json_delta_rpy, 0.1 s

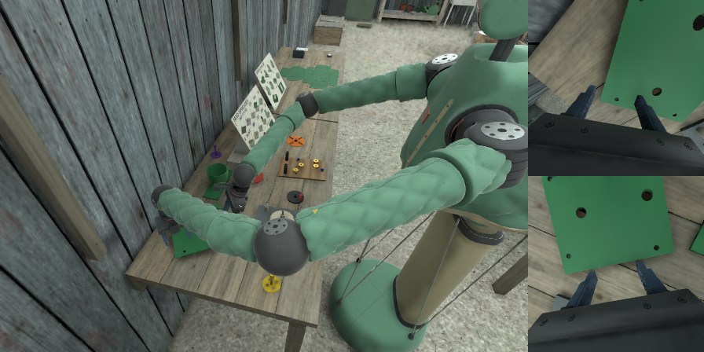R 797 178 59, 28 20 -94, 58 -82 0, 70. L 937 346 73, -4 4 -100, -77 -63 0, 70. Base. Camera 484 890 944, 17 -73 -66, -97 -24 2

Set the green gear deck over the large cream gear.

{"left": {"position": {"x": 4.2, "y": -0.9, "z": 0.3}, "rotation": {"roll": -0.5, "pitch": -0.4, "yaw": -6.8}}}
